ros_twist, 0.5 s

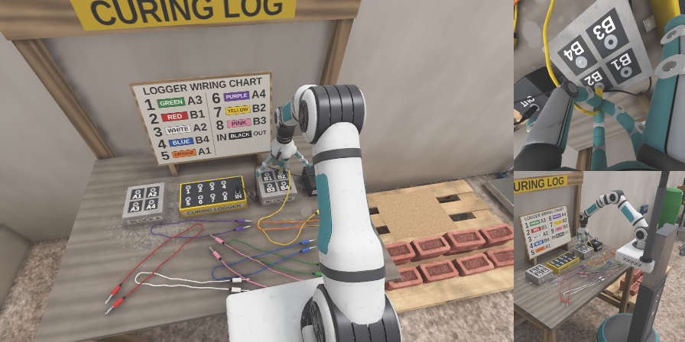R 672 -51 125, 0 -1 -100, 100 6 0, 1, tips 0 -9 134, 112 -36 129, 5 5 135, -6 7 134, -109 -35 133. Base. Camera 19 173 896, 63 -12 -76, -18 -98 0

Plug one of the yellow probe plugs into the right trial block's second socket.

twist: {linear: {x: 0.000, y: 0.001, z: -0.034}, angular: {x: 0.00, y: 0.00, z: 0.00}}
gripper: {position: 0.000}
thumb: {thumb_x: 0.000, thumb_y: 0.005, thumb_z: -0.001}
index: {index_x: -0.012, index_y: 0.003, index_z: 0.010}
middle: {middle_x: -0.003, middle_y: -0.002, middle_z: 0.000}
ring: {ring_x: 0.001, ring_y: -0.004, ring_z: 0.000}
little: {little_x: 0.007, little_y: 0.002, little_z: 0.007}
cmd_vel: {linear: {x: 0.000, y: 0.000}, angular: {z: 0.000}}
